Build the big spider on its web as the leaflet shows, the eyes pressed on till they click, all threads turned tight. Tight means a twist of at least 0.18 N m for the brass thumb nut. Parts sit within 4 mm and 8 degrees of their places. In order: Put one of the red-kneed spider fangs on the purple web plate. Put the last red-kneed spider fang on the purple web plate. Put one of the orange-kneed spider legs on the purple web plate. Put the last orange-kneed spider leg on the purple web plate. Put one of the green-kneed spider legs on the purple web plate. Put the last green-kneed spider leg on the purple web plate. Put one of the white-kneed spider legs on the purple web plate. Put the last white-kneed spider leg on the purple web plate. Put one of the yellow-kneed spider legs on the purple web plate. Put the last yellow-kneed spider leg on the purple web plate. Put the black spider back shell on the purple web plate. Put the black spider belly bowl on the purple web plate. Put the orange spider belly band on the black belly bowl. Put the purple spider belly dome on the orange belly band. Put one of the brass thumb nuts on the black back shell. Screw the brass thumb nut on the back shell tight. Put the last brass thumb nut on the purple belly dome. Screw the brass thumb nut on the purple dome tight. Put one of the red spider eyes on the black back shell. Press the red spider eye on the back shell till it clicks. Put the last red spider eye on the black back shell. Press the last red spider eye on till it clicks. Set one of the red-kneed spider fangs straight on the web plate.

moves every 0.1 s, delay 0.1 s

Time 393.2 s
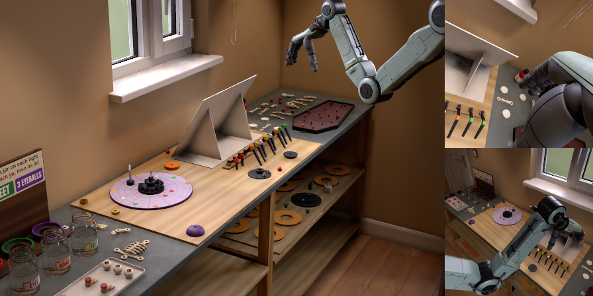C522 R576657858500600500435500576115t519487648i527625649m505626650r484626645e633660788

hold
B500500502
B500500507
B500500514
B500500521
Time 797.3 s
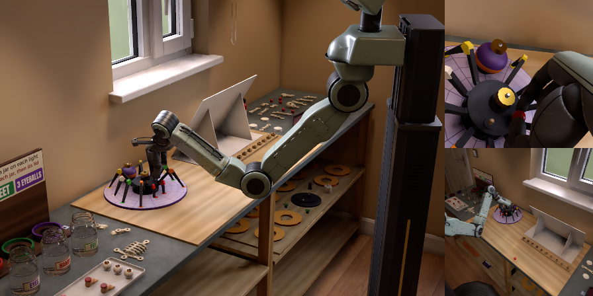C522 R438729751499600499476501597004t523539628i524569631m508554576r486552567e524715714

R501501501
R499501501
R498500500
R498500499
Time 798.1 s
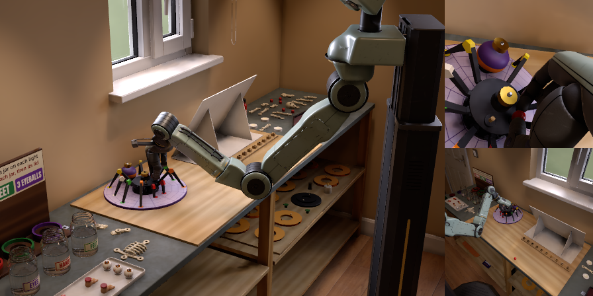C522 R438729751499600499476501597004t522539629i524569631m508554576r486552567e524716714

R500502501
R500503501
R500503500
hold
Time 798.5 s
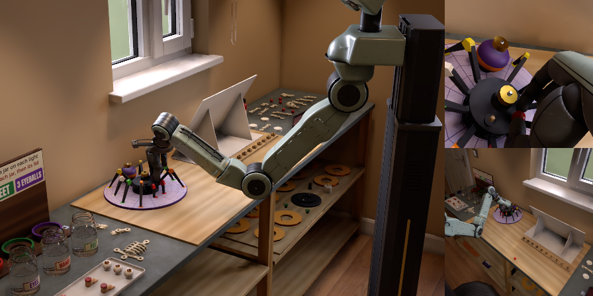C522 R438730751499600499476501597004t522539629i524569631m508554576r486552567e524716714

hold
hold
R500500500t501511495i503488493m500499502r500499502
Rt501512495i502488493
Rt500504499i500496498m500500501r501500500
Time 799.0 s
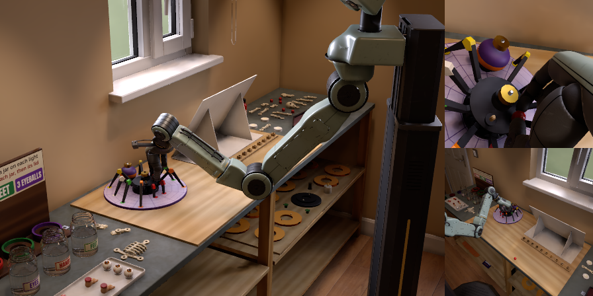C522 R438730751499600499476501597003t522539629i526569631m508554577r486551568e525716714

Rt500499500i499501500m500501498r500501499
Rm500501498
Rt500498500i500501500
Ri500501500
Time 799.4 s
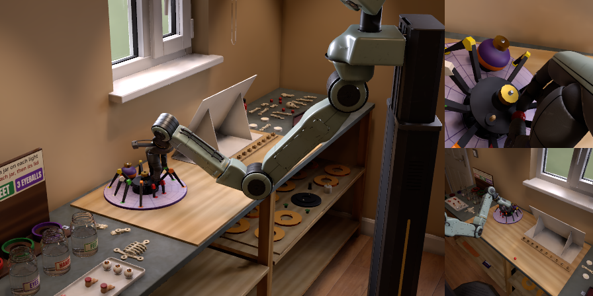C522 R438730751499600499476501597005t522538629i524570631m508554576r486552568e525716714

Rt500496500i500503500
Ri499504500
Rt500498500i499505500m500499504r500498503
Rt500501500m500499507r500498506
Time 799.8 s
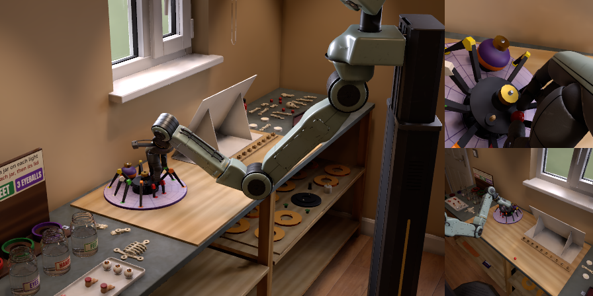C522 R438730751499600499476501597011t522534629i524574631m508554576r486552568e525716714

Rt500502500m500500507r500499506
Rt500502500m500500507r500499507
Rm500499506r501499506
R500497500m500499505r501498505
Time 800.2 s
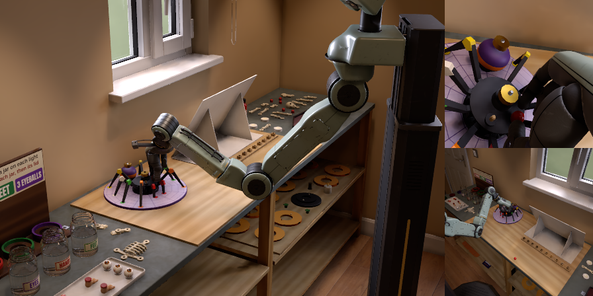C522 R438730751499600499476501597009t522536629i523576631m508553586r486549577e525716714

R500495500t500501500i500497500m500499504
R500493501t500504500i501494500
R500494502
R500496501i501494500
